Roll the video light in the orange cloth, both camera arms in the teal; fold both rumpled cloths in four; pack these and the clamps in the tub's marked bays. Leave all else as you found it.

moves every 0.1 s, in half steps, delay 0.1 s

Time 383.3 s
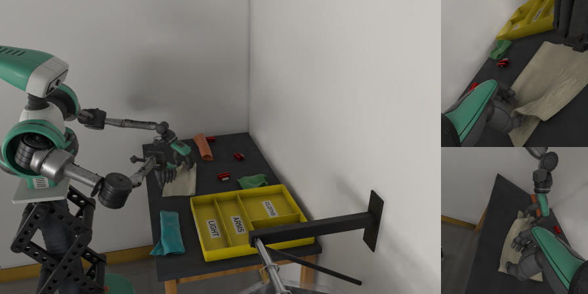C528 R429758645501600502518498598031t515524624i521570625m504570625r487570622l472572609e406697540 L447767692502600499408502539032t515477624i521430625m504430625r488429622l473427609e342708714

L500508500
L500510500
L500510500
L500512500
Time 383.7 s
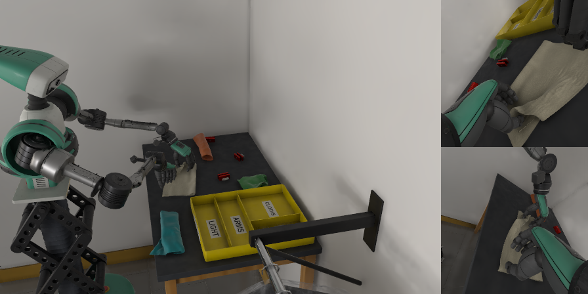C528 R429758645501600502518498598031t515524624i521570625m504570625r487570622l472572609e406697540 L447768692502600499408502539032t515477624i521430625m504430625r488429622l473427609e342709714

hold
hold
R501500502 L498510501498500501500
L498510501500500503500
L500510500501500504500
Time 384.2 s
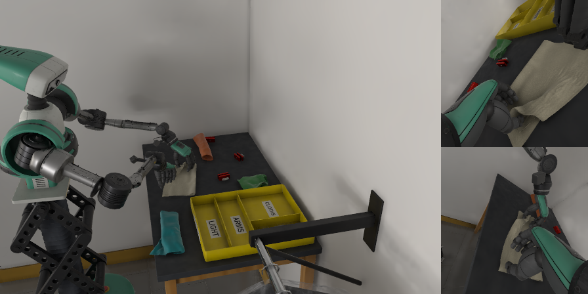C528 R429758645501600502518498598031t515524624i521570625m504570625r487570622l472572609e405697540 L447768692501600500408501539032t515477624i521430625m504430625r488429622l473427609e343709714

hold
Lt501500500
hold
Li500499501m500499501
Lt501499500
hold
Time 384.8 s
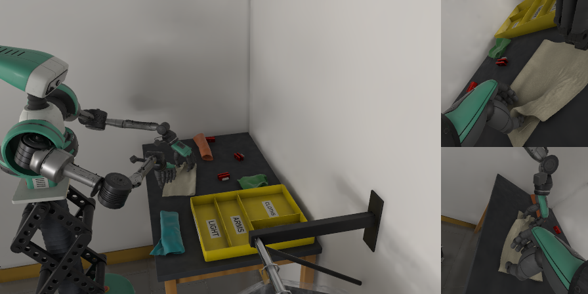C528 R429758645501600502518498598031t515524624i521570625m504570625r487570622l472572609e406697540 L447768692500600500408500539032t515477624i521430625m504430625r488429622l473427609e344709714

hold
Lt501502500i500496500m501496500r500497500l500497500
L494510502t501509500i500489500m501489500r500492500l500492500
L492510503t501516500i501481500m501482500r500487500l500487500
L492510503t501524499i501474499m500476499r500485500l500487500
L492510503t500530498i501470497m500473498r500483500l500487498
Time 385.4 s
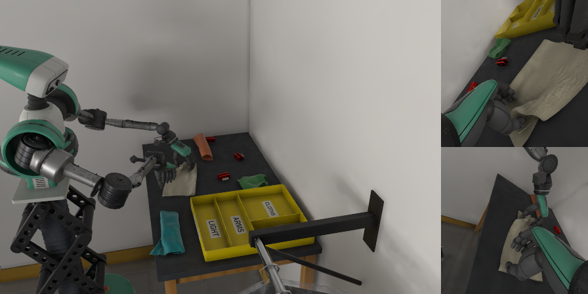C528 R429758645501600502518498598031t515524624i521570625m504570625r487570622l472572609e406697540 L447768692500600500408500539045t516482624i521423625m505421625r488421622l473419609e343709714

L491510504t500530496i500474495m500475497r500486500l500490497
L491510504t500523496i499492499m500482498r500491500l500492496
L491508504i499506502
L491506502t500502499i500510503m499497500
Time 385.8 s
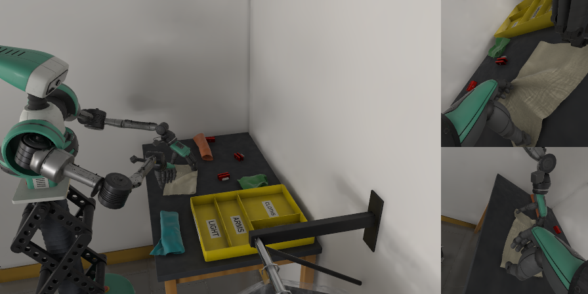C528 R429758645501600502518498598031t515524624i521570625m504570625r487570622l472572609e406697540 L445769693500600500408500539096t515515622i521391622m505392623r487402622l473404607e342709714

L491506502t500486504i500510503m499506502r500503500l499499500
L491508502t500477506i500512503m500511503
L491510504t500473505i500514503m500513503
L489512506t500480503
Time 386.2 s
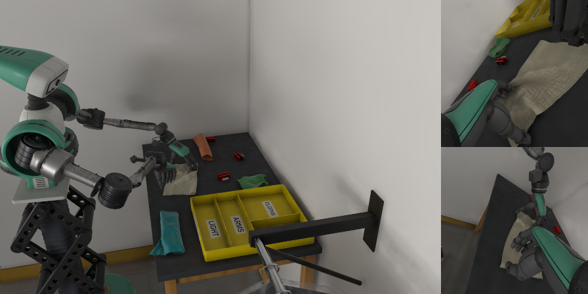C528 R429758645501600502518498598031t515524624i521570625m504570625r487570622l472572609e406697540 L444769693501600499408501539096t515507624i521400625m504392624r487404622l472404607e340708715

L489514506t500485501i500509501m500507501r500501500l500501500
L491516504
L491514504t500493500i500504500r500502500
L490514503t500498500i500502500r500502500l500501501
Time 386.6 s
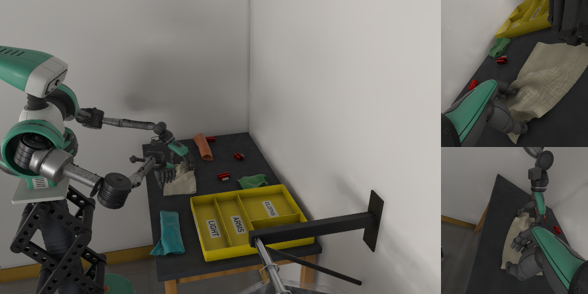C528 R429758645501600502518498598031t515524624i521570625m504570625r487570622l472572609e405697540 L443768694501600500408501539074t515494626i521408626m504400625r488405622l472405607e339708716

L490512503t500502499i500501499r500502500
L488512504t500505499i500500499r500502500l500502501
L489512506t500506499r500502500l500502501
L489512506m500503500r500503500l500503501
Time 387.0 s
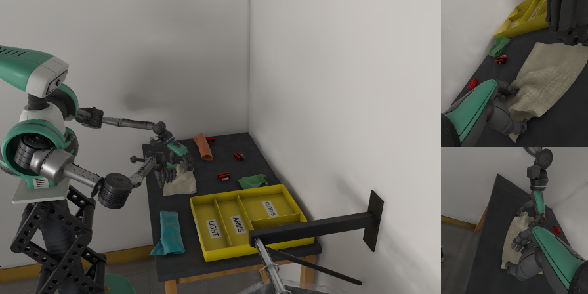C528 R429758645501600502518498598031t515524624i521570625m504570625r487570622l472572609e406697540 L442768694500600500408500539072t515492626i521409626m504400625r488407622l472406607e338708717

L491510504t500503499
Lt500503499r500502500
Ll500501500
Li500502500m500504501r500502500l500501501
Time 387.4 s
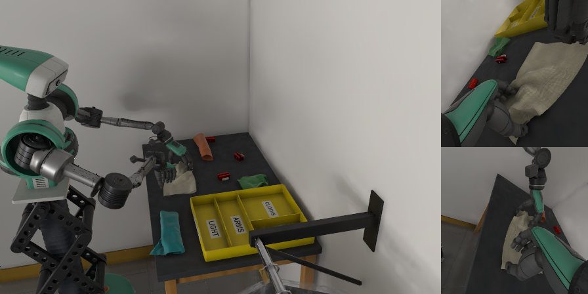C528 R429758645501600502518498598031t515524624i521570625m504570625r487570622l472572609e406697540 L441769695501600500408501539077t515496625i521408625m504401625r488410622l473409608e337707717

hold
hold
L496496501t500495501i500504501m500505501
L495480504501500502500t500489501i500507501m500507501l500501500
L496462505500500500500t501483500i500509500m500508500r500501500
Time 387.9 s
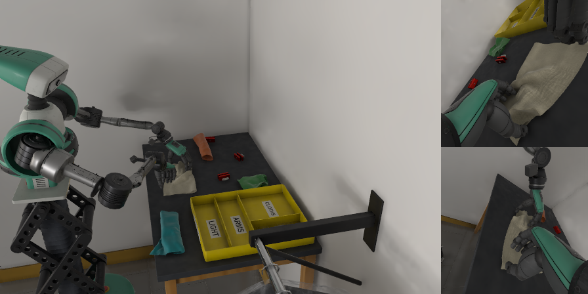C528 R429758645501600502518498598031t515524624i521570625m504570625r487570622l472572609e406697540 L440768695500600500408500539072t515495625i521411626m504404625r488412622l473410609e337707717

L495450506498500497500t501485499i500508500l500501500
L492450509496504495500t501487498i500509499m500507499r500505500l500504500
L492462509498506494500t499504500i500502500m500504500l500506500
L496480505498504497500t499501500i500505500m500508500r500509500l500510500
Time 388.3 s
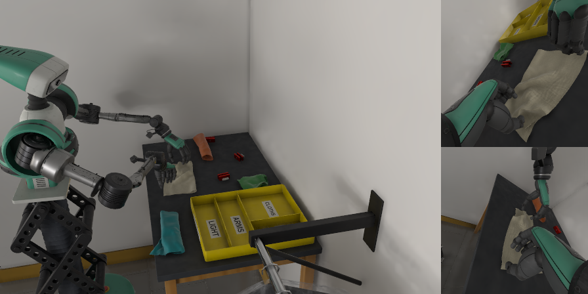C528 R429758645501600502518498598031t515524624i521570625m504570625r487570622l472572609e406697540 L439759696503600498409504540044t516477624i521422625m504413625r488415622l473414609e334704720

Lt499499500i500505500m500511500r500512500l500512500
Lt500497500m500512500r500511500l500506500
Lt500497500i500505500m500511500r500505500l500505500
Li500503500m500504500r500502500
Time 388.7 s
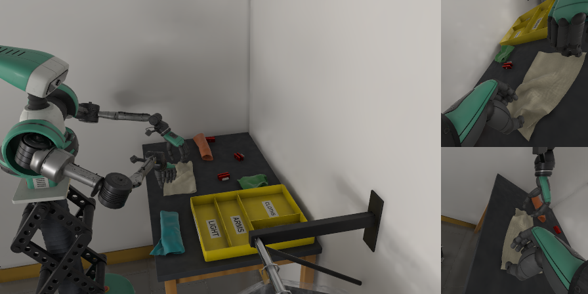C528 R429758645501600502518498598031t515524624i521570625m504570625r487570622l472572609e406697540 L439757697504600497409505541038t515478624i521427625m504423625r488427622l473425609e333703721

Lm500499500r500501500
R500504500500498500500 Lt500492498i500505499m500501500
R502514503500494500500 Lt500499500i500501500m500501500
R502524503500490500500 Lt500494499i500503500m500503500
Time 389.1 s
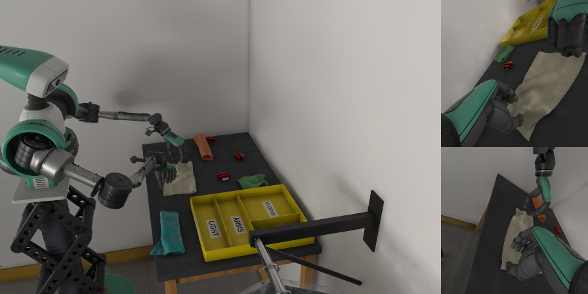C528 R429758645501600502517498598031t515524624i521570625m504570625r487570622l472572609e405697540 L439757697504600497409505541028t515474624i521432625m504428625r488429622l473427609e334703721

R504528505502488499500 Lt500504501i500497500
R502528506503486500500 Li500498500
R504526505501486502500
R502522503500490500500
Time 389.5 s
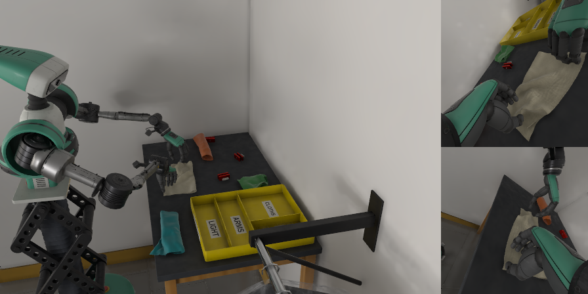C528 R430764646500600503508497600031t515524624i521570625m504570625r487570622l472572609e405699542 L439757697504600497409505541031t515476624i521430625m504430625r488429622l473427609e334703721

hold
hold
hold
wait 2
R500502500
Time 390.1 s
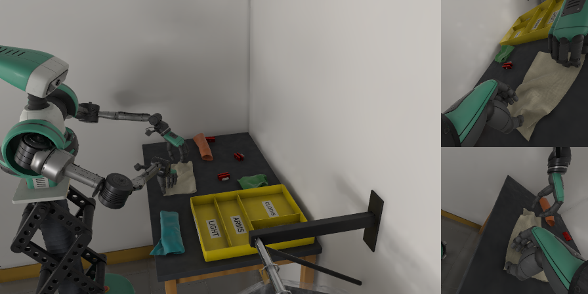C528 R430766647500600502505498600031t515524624i521570625m504570625r487570622l472572609e405700544 L439757697504600497409505541032t515477624i521430625m504430625r488429622l473427609e334703721

R500506500
R500508500
R500508500
R500508500
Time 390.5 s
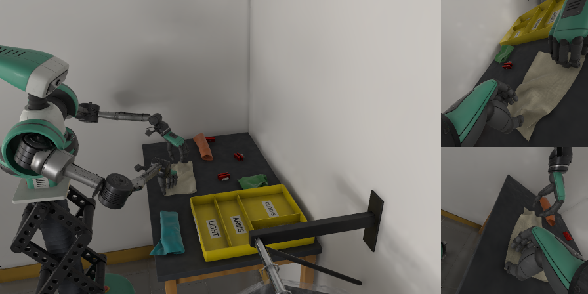C528 R430767647500600502505497600031t515524624i521570625m504570625r487570622l472572609e404700544 L439757697504600497409505541032t515477624i521430625m504430625r488429622l473427609e334703721

R499508498
R499510498
hold
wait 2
R499508498498498501500
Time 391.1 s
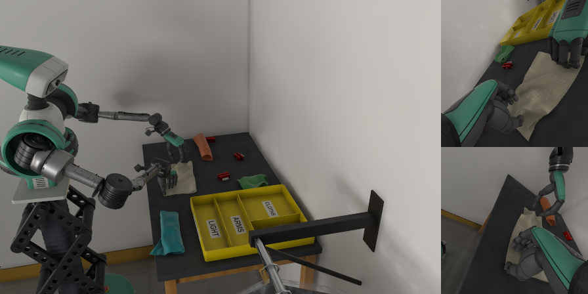C528 R430767647501600502505498600031t515524624i521570625m504570625r487570622l472572609e404700544 L439757697504600497409505541032t515477624i521430625m504430625r488429622l473427609e334703721

Rt500500501
R500506500498500501500
hold
hold
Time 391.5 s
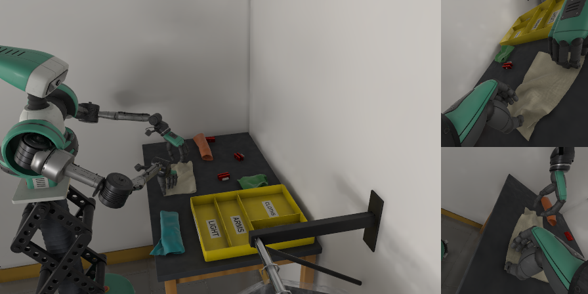C528 R430767647500600501505499600031t515524625i521570625m504570625r487570622l472572609e405700545 L439757697504600497409505541032t515477624i521430625m504430625r488429622l473427609e334703721

R500508497
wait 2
Rt500506500i500495500m500495500r500494500l500495500
hold
Rt500507500i500495500m500495500r500494500l500495500
R500508500498500501500t500506500i500495500m500495500r500494500l501495500
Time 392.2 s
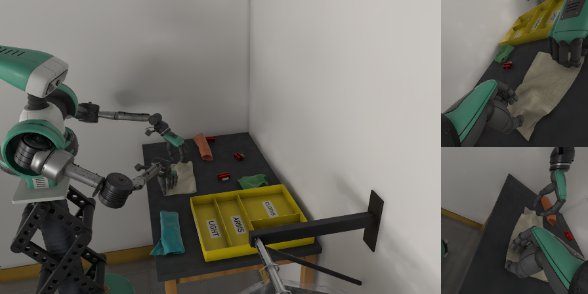C528 R430767647500600501505499600023t515528625i521566625m504566625r487565622l472568609e405700545 L439757696504600497409505541032t515477624i521430625m504430625r488429622l473427609e334703721

Rt500506500i500495500m500495500r500494500l501495500
Rt500506500i500495500m500494500r500494500l500495500
Rt500507499i500495500m500494500r500494500l500495500
Rt500507499i500495500m500494500r500494500l500495500
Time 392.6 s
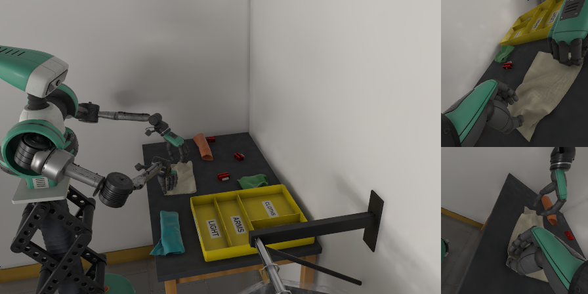C528 R430767647500600500505500600011t515534625i521560625m504559626r487558622l472562609e405700545 L439757697504600497409505541032t515477624i521430625m504430625r488429622l473427609e334703721

Rt500506500i500495500m500494500r500494499l500495500
R499506498t500505500i500494500m500494500r500494499l500495500
Rt500506500i500494500m500494500r500494500l500495500
R499508498t501502499i500493499m500493499l500495500
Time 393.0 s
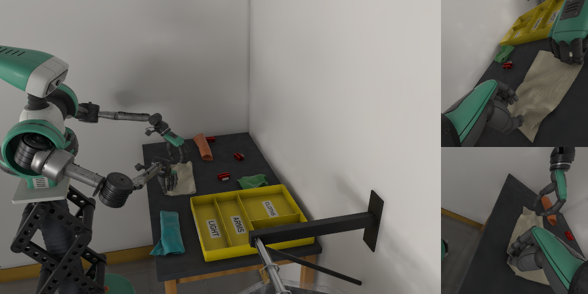C528 R430767647500600500505500600001t514538625i521555626m504553626r487550621l472555609e405700545 L439757697504600497409505541032t515477624i521430625m504430625r488429622l473427609e334703721

Rt501505499m500497499l500495500
Rt501513496i499493497m501495497
Rt502520494i499491497m501495497
Rt503523491i499489495m501493496
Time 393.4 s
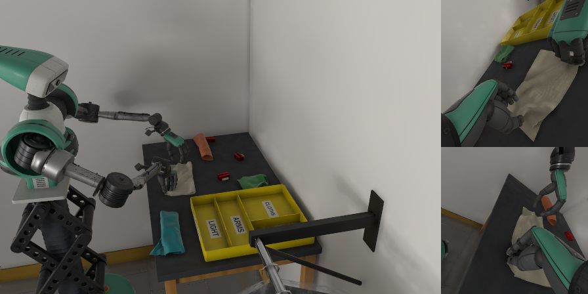C528 R430767647500600500505500600000t514538626i521552626m504552626r487547622l472550609e405700545 L439757697504600497409505541032t515477624i521430625m504430625r488429622l473427609e334703721

hold
hold
hold
Rt502521492i498489496
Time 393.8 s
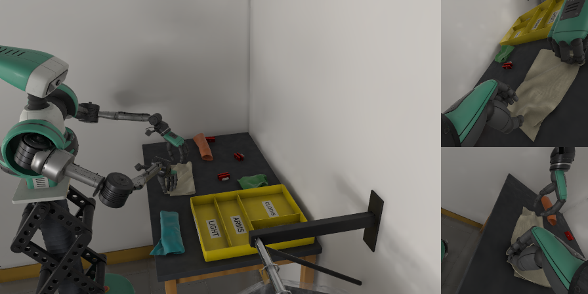C528 R430767647500600500505500600000t515540625i522552626m504552626r487547622l472549609e405700545 L439757697504600497409505541032t515477624i521430625m504430625r488429622l473427609e334703721

hold
hold
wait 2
R500488500502504499500 L498484507494496499500t500499500i500501500m500501500r500501500l500501500
R503468500504510499500 L497468512490490497500t500495499i500502500
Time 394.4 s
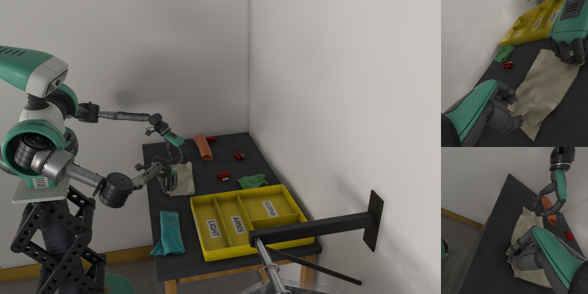C528 R430767647500600500505500600000t514540625i521551626m504552626r487547622l472549609e405700545 L439757697504600497409505541032t515477624i521430625m504430625r488429622l473427609e334703721

R505446504507514500500 L494454519485484496500t500499500i500499500m500499500
R504434505507518500500 L492454519479480496500i500499500m500500501
R503432508510522497500 L490458520478478494500i500499500
R506436508512524496500 L490466520478478494500i500501500m500501500
